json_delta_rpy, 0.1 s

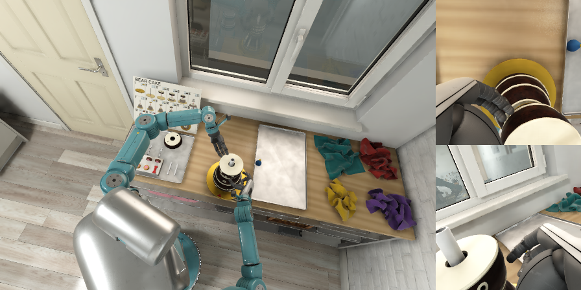R 542 73 212, 3 85 -53, 100 -4 -1, 44, tips 15 6 124, 15 87 125, 7 44 74. L 548 204 250, -4 -93 -36, -2 -36 93, 64, tips 15 -8 124, 24 -86 125, 7 -86 125. Base. Camera 166 -168 1263, 33 37 -87, 82 -56 7

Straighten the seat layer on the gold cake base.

{"right": {"position": {"x": 0.2, "y": -1.1, "z": 1.6}}, "left": {"position": {"x": -0.2, "y": 1.1, "z": 1.5}, "grip": 0.67}}
